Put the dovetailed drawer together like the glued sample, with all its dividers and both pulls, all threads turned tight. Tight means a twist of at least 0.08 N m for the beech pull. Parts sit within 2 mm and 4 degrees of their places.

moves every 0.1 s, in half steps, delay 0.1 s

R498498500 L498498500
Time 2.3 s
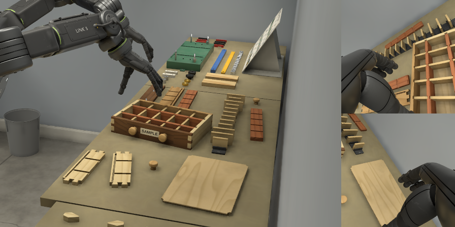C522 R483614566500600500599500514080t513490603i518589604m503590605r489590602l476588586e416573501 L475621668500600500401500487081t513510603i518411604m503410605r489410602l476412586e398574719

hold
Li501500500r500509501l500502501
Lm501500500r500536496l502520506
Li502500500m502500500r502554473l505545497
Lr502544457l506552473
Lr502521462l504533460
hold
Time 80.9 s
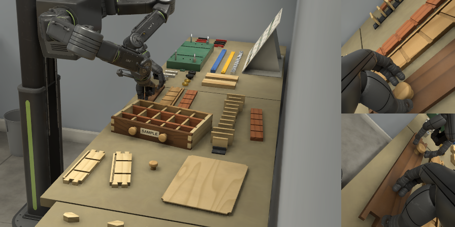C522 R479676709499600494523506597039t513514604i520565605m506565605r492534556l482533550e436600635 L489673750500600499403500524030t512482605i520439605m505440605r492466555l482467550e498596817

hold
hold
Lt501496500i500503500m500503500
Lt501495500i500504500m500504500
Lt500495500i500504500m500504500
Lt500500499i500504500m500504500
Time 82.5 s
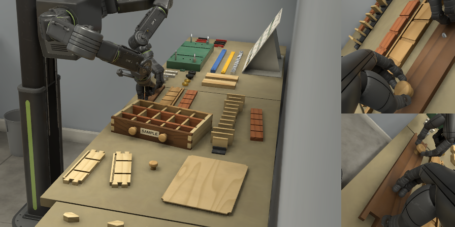C522 R479676709499600494524506597038t513514604i520565605m505565605r492534556l482533550e436600635 L489673750499600502423498564018t512476604i521445605m504446604r492466551l483467546e496591824

L498502504496630500500t502480493i498509497m500509497r500500498l500500498e472500567
L498500502496610500500t502483494i498509497m500509497r500499498e485480526
L498500500494588502500i498511497m500511497l500499499e498452484
L500500500496570502500t502480493i498513496m500512495e505436458
L504500498498564500500t503475490i498515495m500515494r500499499e507464468
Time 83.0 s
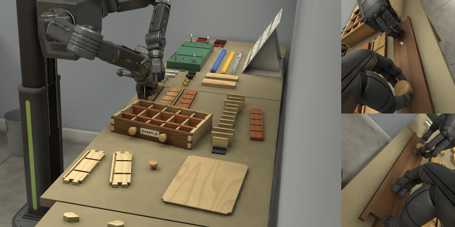C522 R479676709499600494523506597038t513514604i520565605m506565605r492534556l482533550e436600635 L489673750499600501493499600019t512475604i520444605m504444605r492465548l482467544e491590836

L506500498500572498500t503474490i498515495l500499499e506540504
L504500498500588500500
L502500500498606502500m500512495r499499499
L500500500498620504500
Rm500501501 L498500500498628504500t500476490l500499500
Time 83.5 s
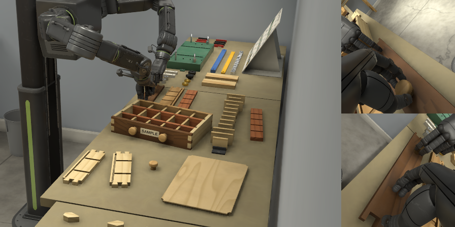C522 R479676709499600494524506597038t513514604i520565606m505565605r492534556l482533550e436600635 L490673750501600502549498587018t514475604i521444605m505445605r492464547l482465543e492596834

L496500500498632504500t500477491i497514495m500512495e530532415
L496500498498614504500
L496500498500576504500t501478492i498513496m500512496
hold
L498500500
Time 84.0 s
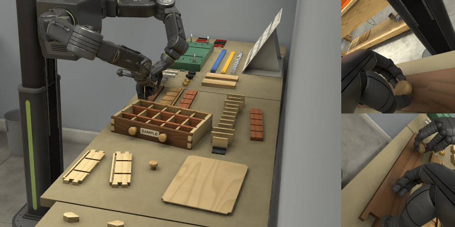C522 R479676709499600494523506597038t513514604i520565606m505565605r492534556l482533550e436600635 L489673750500600500595500530018t513476604i520445605m505445605r491464547l482465543e497603822

hold
Ri499501500 L498500500500502500500t501478492i497511497m500510496
Lt501479492
Lt501479493i498510497m500509496
Lt500483495i499508497m500507497
L498500500500494500500t500493498i500503499m500503499
L498500502500484500500t501500500i500499500m500499500e498492512
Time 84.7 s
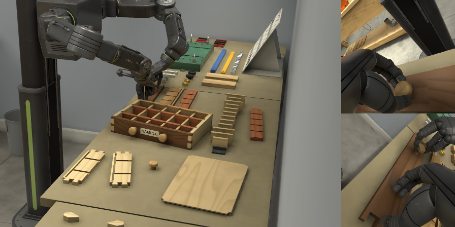C522 R479676709499600494523506597038t513514604i520564605m505565605r492534556l482533550e436600635 L489673750500600500596500527019t513477604i520445605m505445605r491464547l482465543e497604820

L498500502500454500500t500501500i500498500
L500500502500422500500t500501500i500498500m500498500
Re506500504 L500500502500396500500t501501500i500497500m500498500e478480575
L500500502500384500500t501503500i500496500m500496500
L500498500500380498500i500498500
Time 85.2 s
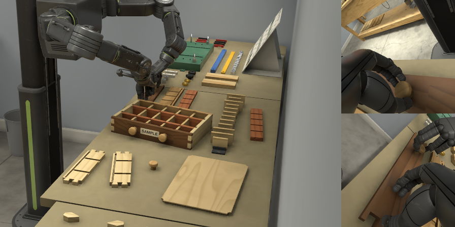C522 R479676709499600494523506597038t513514604i520565605m505565605r492534556l482533550e436600635 L489674750500600501581499559025t512480605i520442605m505443605r491464547l482465543e495602828

Rm500501501 L498498498498384498500m500498500e479444539
L496496496496414500500r500500501l500500501
Lm500501500r500502502l500502502
Ri500502501 Lm500501500r500501503l500501502
Lr500500503l501502504
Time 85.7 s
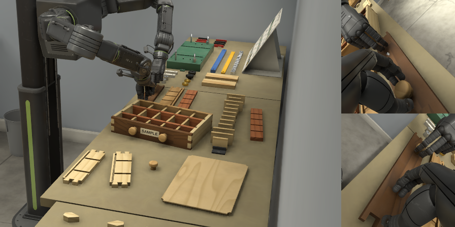C522 R479676709499600494523506597038t513514604i520564605m505565605r492534556l482533550e436600635 L489674750501600501524499597030t513482605i520440605m505440605r491464548l481465544e491592835

Lt500499500r500500503l501500503
Lm500499500
Lt500494500i500504500m500505500r500501505l500501503
hold
Lt500495500i500504500
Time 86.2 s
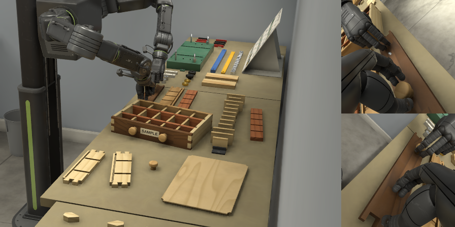C522 R479676709499600494523506597038t513514604i520564605m505565605r492534556l482533550e436600635 L489673750500600500522500598027t513481605i520441605m505441605r491465553l482466548e491592835

Lt499500500i500504500m500499500
Lt501485496i499506499m500507498r500500499
Lt503470488i498512496m499514494r500500497l501499498
Ri500502500 L500500500500506500500t504468486i498513495m499516493
L500500498500516500500t503473489i498511496m499513494
L500498498500528500500t502476491m500512495r500500498l501500498
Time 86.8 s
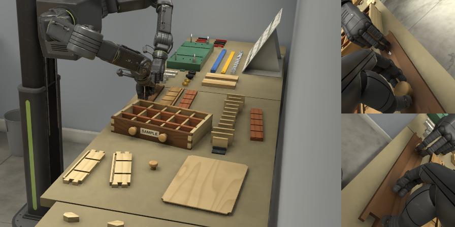C522 R479676709499600494523506597038t513514604i520564605m505564605r492534556l482533550e436600635 L489674750500600500523500597018t513476604i520446605m505445605r491466553l482467548e491592836

Rm500502501 L498498498500534500500r500500498
L498498498498538500500r500500498l500500498
L498500498498538500500t500481494i499508498m500509497r500500498l500500498
L498500498500538500500r500500498
Ri500502501 L498500498500538500500t499480493r500500498l500499498
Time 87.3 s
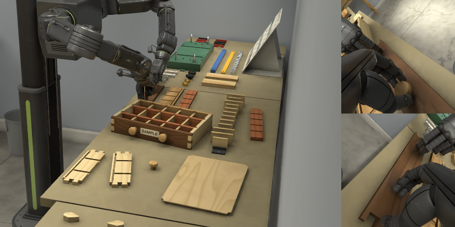C522 R479676709499600494523506597038t513514604i520564605m505565605r492534556l482533550e436600635 L489673750500600500544500590019t514477604i520445605m505445605r491466551l482467545e492598836

L498500498500538500500i498509497m500510496r500499498e509514478
L498500498500538500500
L498498498500534500500
L498500500500528500500t498478492i499510497r500499499l500499499
L498500500500520500500
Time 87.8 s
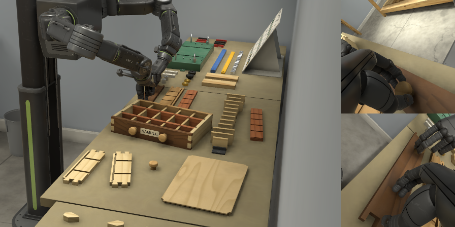C522 R479676709499600494523506597038t513514604i520564605m505565605r492534556l482533550e436599635 L489673750500600500565500576019t515477605i519445605m505446605r492465548l482466544e493601832

L498500500500516500500r500499499
L498500500500514500500t497478492r500499499
R498500500500500500500 L498500500500498500500t496478492
hold
hold
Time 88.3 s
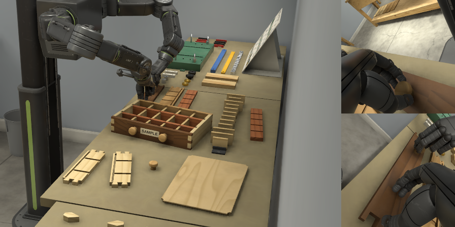C522 R479676709499600494523506597038t513514604i520565605m505565605r492534556l482533550e436599635 L489674750500600500573500568019t515477605i520445605m505446605r492464547l482465543e494602831

hold
hold
Rt500498500i500504500m500504500 Lt496482494i499508498m500508497
R500502500 Lt498493498i500503499m500503499
Ri500504500 Lt500501500i500499500m500499500
R500500500 Lt500501500m500499500
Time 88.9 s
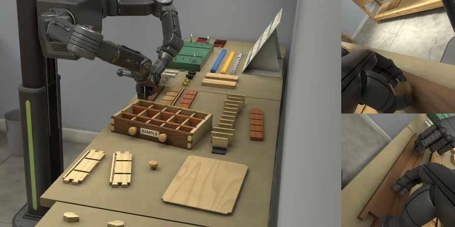C522 R479676709499600494523506597041t513513604i520567606m505567605r492534556l482533550e436599635 L489673750500600500571500571019t514477605i520445605m504445605r492464547l482465543e494602832

R498498500 Lt500501500i500498500m500498500
R498492502 L500496500t500501500i500497500m500498500
R498476502m501500500 L500484500t499505500i500495500m500495500r500500501l500500501
R498456500i500498500m500498500 L498470500t498508500i500493500m500492500r500502503l500501503
R498434494500502500500 L498452504500498500500t498506500m501493500r500503504
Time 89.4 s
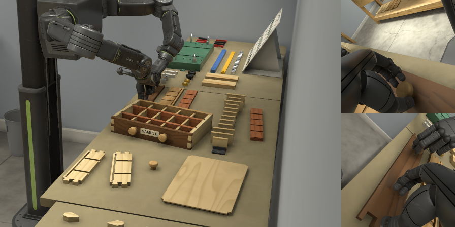C522 R479674709499600494523506597044t513512604i520569606m506569606r492534556l482533550e436599635 L489672750500600500571500570029t515482605i520440605m504441605r492464548l481465543e494602832

R500420484500506500500 L498442508500492500500r500501504l500501503e492466514
R501426462500514500500 L500444516502482498500r500500503e487460524
R504440436500524498500 L503456522504474498500r500500502l501502503e483464532
R507466406500534498500 L505474530506464498500r500500502
R511484386502542498500 L505488536506458498500l501501502
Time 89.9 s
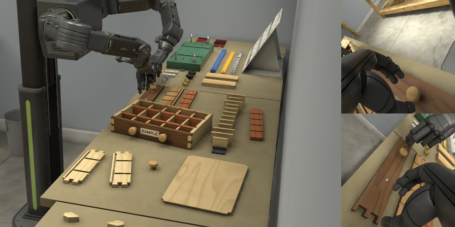C522 R480660702499600494532506595042t513512604i520567606m505567606r492534556l482533550e428594631 L490662752501600501563499577038t513487605i520436605m505435605r492466553l482467548e492596836

R513498372502546500500e407514472 L505498540506454498500r500500502
R512502368500548498500e413514480 L505504540506454496500l500500501
R512504366500548498500 L505504538506456496500
R512504364498548498500 L505504534506460496500r500500501l500500501
R512504364500548498500 L505502526504470498500
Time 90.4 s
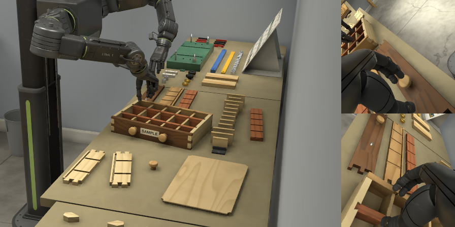C522 R483660676499600496561504579042t513512604i520567606m505567606r492534556l482533550e409597625 L491662760502600506536494593039t513487605i520436605m505435605r492466555l482468549e486592845

R512504364500550498500 L502502518502478498500
R512506364500550498500 L500500510
R512506362498550498500 L500500506
R512504364498550498500
R514504364498550498500
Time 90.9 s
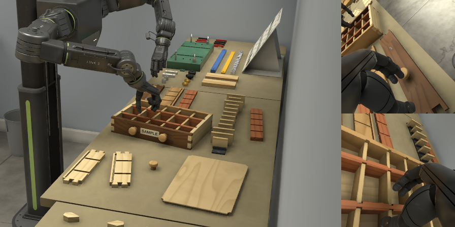C522 R486661648498600498584503554042t513512604i520567606m505567606r492534556l482533550e397601624 L492663763502600507524492597039t513487605i520436605m505435605r492466555l482468550e483591849

R514504364498548498500
R514504364500548498500e506496502
R512504364500548498500e514494502
R512504364498550498500e522492501
R514504364498550498500e532496499
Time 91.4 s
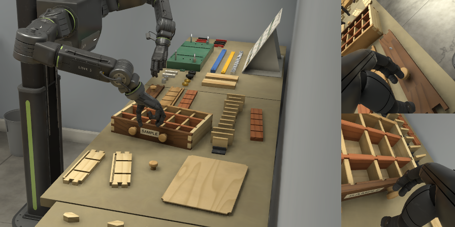C522 R489662620499600499597501523042t513512604i520567606m505567606r492534556l482533550e396601624 L492663763502600507524492597039t513487605i520436605m505435605r492466555l482468550e483590849

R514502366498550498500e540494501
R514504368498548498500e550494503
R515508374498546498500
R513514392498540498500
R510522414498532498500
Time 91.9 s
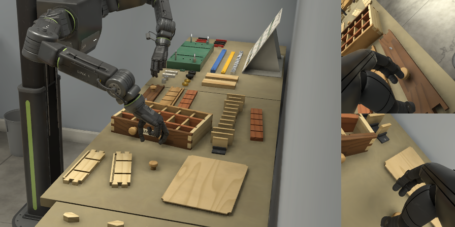C522 R492663593499600501599501489042t513512604i520567606m505567606r492534556l482533550e403600625 L492663763503600507524492597039t513487605i520436605m505435605r492466555l482468550e483591849

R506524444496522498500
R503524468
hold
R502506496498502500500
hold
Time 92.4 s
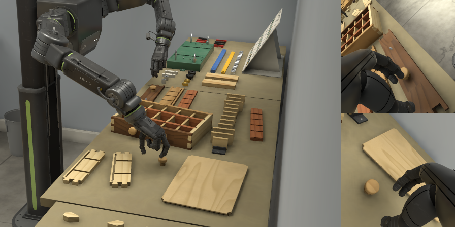C522 R493668583500600499597500477042t513512604i520567606m505567606r492534556l482533550e410602625 L492663763502600508524492597039t513487605i520436605m505435605r492466555l482468550e483591849

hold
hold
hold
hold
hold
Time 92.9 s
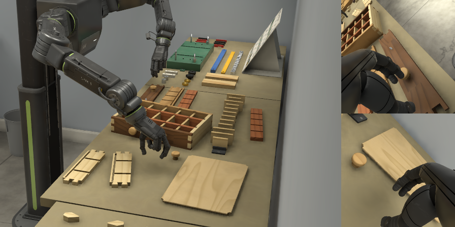C522 R494668583500600499597500477042t513512604i520567606m505567606r492534556l482533550e411602626 L492663763502600508524492597039t513487605i520436605m505435605r492466555l482468550e483591849

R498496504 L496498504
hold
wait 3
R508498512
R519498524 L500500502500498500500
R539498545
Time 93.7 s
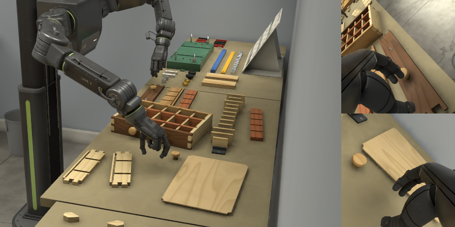C522 R494668583500600499597500476042t513512604i520567606m505567606r492534556l482533550e411602626 L491662763502600508524492597039t513487605i520436605m505435605r492466555l482468550e483591850

R558498562502500500500
R570500576
R574500578 L498500504500500502500
R562500566 Le502494496
R545498551500500498500
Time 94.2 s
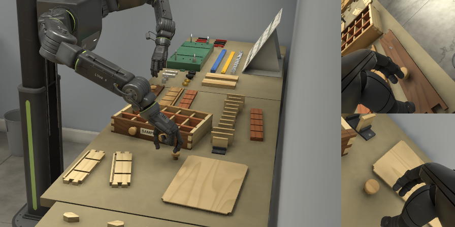C522 R505668595500600500597500476042t513512604i520567606m505567606r492534556l482533550e418601627 L492663763502600508523492597039t513487605i520436605m505435605r492466555l482468550e483591849

R525498529
hold
hold
R498498504
hold
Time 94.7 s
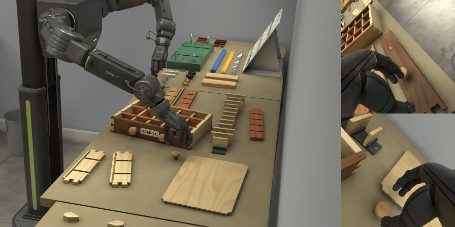C522 R511668601500600500597500476042t513512604i520567606m505567606r492534556l482533550e422600628 L492663763501600508524492597039t513487605i520436605m505435605r492466555l482468550e483590849

hold
R498528502t500505500i500494499m500494499
R498554502t500511500i500488499m500488499
R498552502t500512500i500487500m500488500 L498504500
R498532500t500503500i500498500m500500501 L500512500
R498510502t501511498i499495499m500495499r500500499l500500499 L498528502
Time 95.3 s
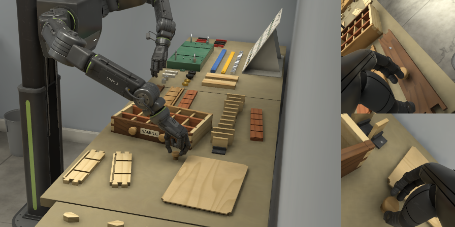C522 R511675601500600500597500476022t513521605i520556606m505556605r492534556l482533550e423603629 L492663763501600508524492597039t513487605i520436605m505435605r492466555l482468550e483590849

Rt503527490i498488495m499488494r500500497l501500498 L498546502500500498500e510528494
Rt505539479i497478491m499479489 L498558502e510544496
Rt505539478i497478491m499479489l501500498 L500562502e512546490
R498496502m499479490r500500498l501500498 L498554504e510534490
R498490502t504536480m498480491r500500498 L498540504
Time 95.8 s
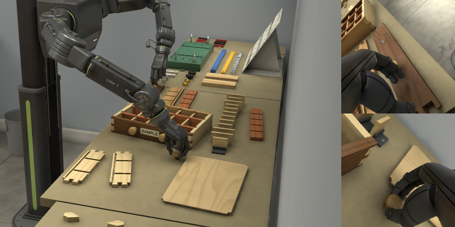C522 R511676601500600500597500476018t513525604i519556605m506556604r492534553l483533548e423604629 L492673763502600508524492597039t513487605i520436605m505435605r492466555l482468550e485596848

R498474502t504534482i499480493m498482492r500500498l500500498 L498526504
R498452502t503531485i499482494m499484493r500500498l500500498 L498514504
R496430506500498500500t501527488i500483494m504486494r500500498
R496416512500492500500t499524490i498486495m501487495r500500498l500500498
R495418526500484500500t499521492i498487496m501489495r500500498 Li500499501
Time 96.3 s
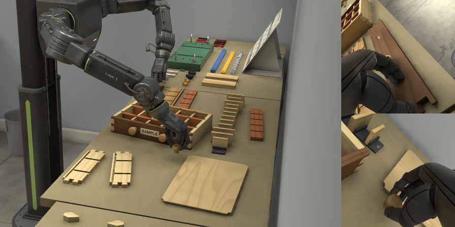C522 R511668601501600500597499477017t514525604i521555605m504555605r492534550l482533545e422601628 L492676763502600507523493597038t513487605i520436605m505436605r492466555l482468550e485598848

R491432540500474500500t499518493i497489497m501490496r500501498l500501499 Lm500498501
R488454556500464500500t499517494i498491497m501490496l500501499 Li499498501
R484474566500456502500t500516494e478494495
R484484574500452500500t501518494r499501499l500501499e482498494
R484490576502450500500t502521492i498490497m499489495e486500496 Lm501497501
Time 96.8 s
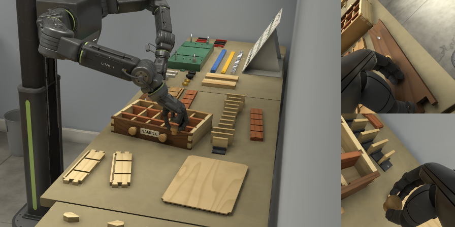C522 R509658610500600500600500498019t511524604i520554605m505556605r492534548l482534543e415598627 L492676763502600506523493597038t513487605i520436605m505436605r492466555l482468550e485598848

R484492578502448500500t503526490i498488496m499486494
R482492577502448500500t503527489i498487496r500501499 Li500497501
R482492577500448500500t504528488m500485493
R482492579500448500500 Lm501496501
R482492579500448502500t504527489m500485494 Li500497501
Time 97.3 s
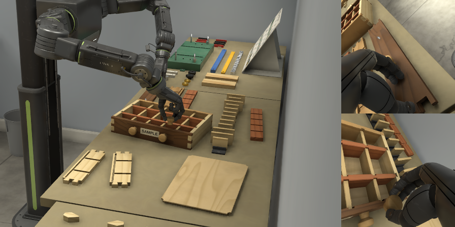C522 R505656626501600500594500534018t511524604i521554605m505556605r492536547l482535543e412598626 L492676763502600506524493597038t513487605i520436605m505436605r492466555l482468550e485598848

R482492579502450502500t503526490m500486494
R484490576502450500500t503524491i497488496m500487495
R482492577502450500500t503523491i497489496 Li500496501
R482492577500448500500t503521492m500488495e516494504
R482492577500448500500t503520493i498490497m500489496
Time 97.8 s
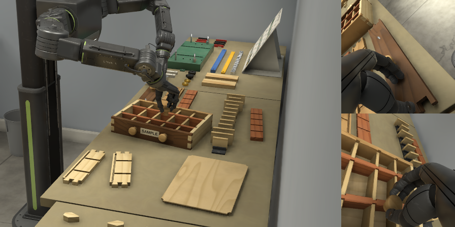C522 R502655641500600500576500565018t512524604i520554605m505556605r492536547l482535543e412599626 L492676764502600506524493597038t513487605i520436605m505436605r492466555l482468550e485598848

R484490576500448500500
R482492577502450502500 Lm500496501
R482492577502450502500
R482492577500450500500 Li500496501
R484492576500450500500t503521493
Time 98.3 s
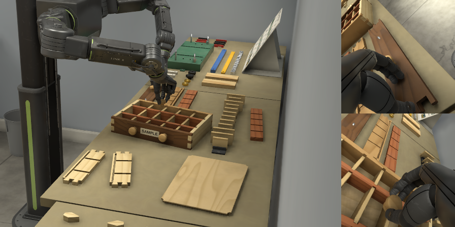C522 R498653656500600500548500588018t512524604i520554605m505556605r492536547l482535543e416598627 L492676764502600506524493597038t513487605i520436605m505435605r492466555l482468550e485598848

R484492576500450500500i498489496m500488495
R484492576500450500500t503522492e540494513
R482492575500448500500e542490515
R482490575502448502500e544490517 Li500495501
R482490575502450502500e547492519 Li500495500
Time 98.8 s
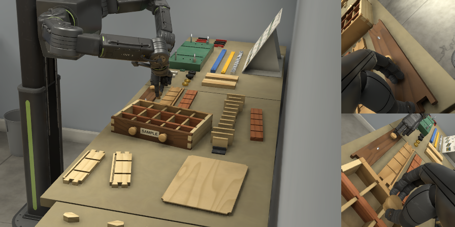C522 R495652672500600500514500599018t512524604i520554605m505556605r492536547l482535543e423597629 L492676764502600506524493597038t513487605i520436606m505435605r492466555l482468550e485598848

R484490576500450500500
R482492577500450500500
R482492577500450500500
R482492575500450500500 L498512502
R482492575500448500500 Lm500498501
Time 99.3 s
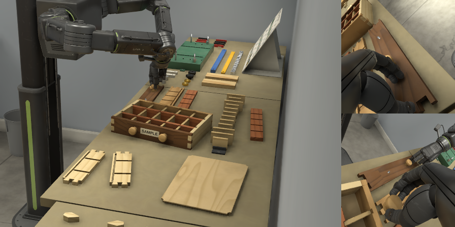C522 R491650687500600500478500598018t512524604i520554605m505556605r492536547l482535543e432596633 L492676764502600506524493597039t513487605i520435605m505434605r492466555l482468550e485598848

R482494575502448500500e559482538
R482492575502450500500e561472544
R482492575500450502500e559464548
R482492575500450500500e561466554
R484492574500450500500e560464558
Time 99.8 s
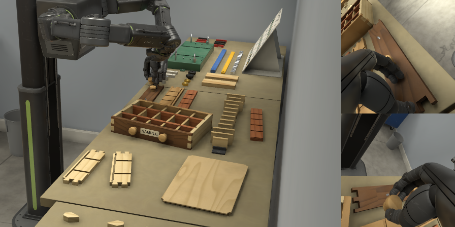C522 R487648703500600500445500583018t512524604i520554605m505556605r492536547l482535543e444592641 L492676764502600506524494597039t513487605i520435605m505435605r492466555l482468550e485598848

R482492575500450500500e558462564 Li501495501m500498501
R482492573500450500500e556470567
R484502568500454500500e552476567 Lm500499501
R486516562502458500500e548484565
R489544548502468500500e541502553
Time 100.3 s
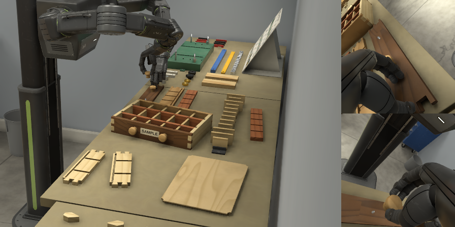C522 R484648717500600499420501560018t512524604i520554605m505556605r492536547l482535543e455585653 L492676764502600506524494597039t513487605i520435605m505435605r492466555l482468550e485598848

R491568534500476500500e537524543
R494590518e529542527
R496596508500494500500e522554517
R498582502t504523492e516548512
R498560500e510534508
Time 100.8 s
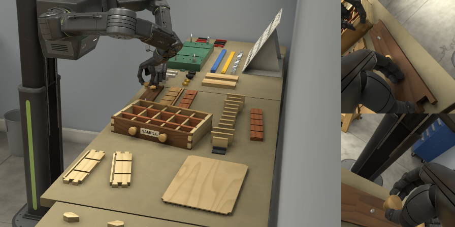C522 R483663723500600500412500548018t512524604i520554605m505556605r492536547l482535543e462590662 L492676764502600506524494597039t513487605i520436605m505435605r492466555l482468550e485598848

R498534498 Lm500500501
R498516498
hold
hold
hold
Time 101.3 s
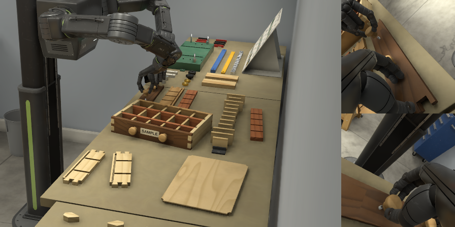C522 R483669723500600500412500548018t514524604i521555605m505556605r492536547l482535543e463594662 L492676764502600506524494597039t513487605i520436605m505435605r492466555l482468550e485598848

hold
Rt502522492i497488496
R500500498
R500502498
hold
Lm500500501
hold
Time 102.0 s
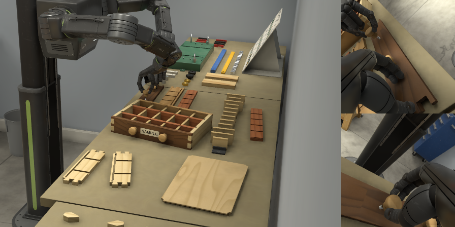C522 R483669723500600500412500548018t514524604i520555605m505556605r492536547l482535543e463594662 L492676764502600506524494597039t513487605i520436605m505435605r492466555l482468550e485598848

Li501494501
hold
Li501494500
R498504496502500500500
R498508494t501523491
R496514494504500502500 Lm499501501
R498516494
R498514496
R498510498
